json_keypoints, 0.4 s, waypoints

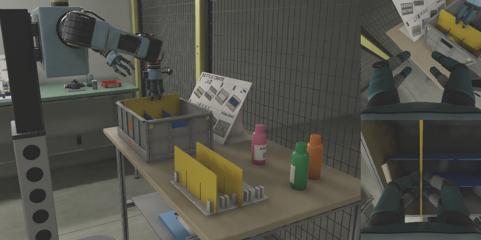R 450 123 186, -1 -1 -100, 1 -100 1, 0, tips 19 -6 130, 19 7 130, -19 7 130, -19 -6 130. L 422 421 274, 54 -54 -64, -70 -71 0, 40, tips 19 28 131, 19 -28 131, -19 -28 131, -19 28 131. Base. Camera -138 -1371 525, 42 87 -27, 90 -44 -2
{"right": {"points": [451.5, 125.0, 306.3, 449.7, 133.3, 186.1, 449.9, 113.3, 186.4], "thumb": [18.7, -6.1, 129.8], "index": [18.6, 7.0, 130.2], "middle": [-18.6, 6.7, 130.4], "ring": [-18.6, -6.4, 130.3]}, "left": {"points": [356.7, 485.6, 350.8, 401.0, 399.6, 273.8, 443.1, 442.0, 273.8], "thumb": [18.6, 28.0, 130.5], "index": [18.6, -27.9, 131.1], "middle": [-18.6, -28.0, 130.7], "ring": [-18.6, 27.8, 131.0]}, "base": [0.0, 0.0, 0.000]}

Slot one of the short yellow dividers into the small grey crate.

{"right": {"points": [451.4, 124.7, 238.9, 449.9, 133.7, 118.8, 450.1, 113.2, 119.0], "thumb": [18.7, 13.0, 119.5], "index": [18.6, -23.8, 108.8], "middle": [-18.6, -24.2, 109.0], "ring": [-18.6, 24.2, 108.8]}, "left": {"points": [356.3, 485.1, 350.7, 401.1, 399.1, 273.8, 443.3, 441.9, 274.0], "thumb": [18.7, 28.7, 130.4], "index": [18.6, -27.9, 130.9], "middle": [-18.6, -28.3, 130.5], "ring": [-18.6, 28.3, 130.6]}, "base": [-0.1, 0.0, 0.000]}
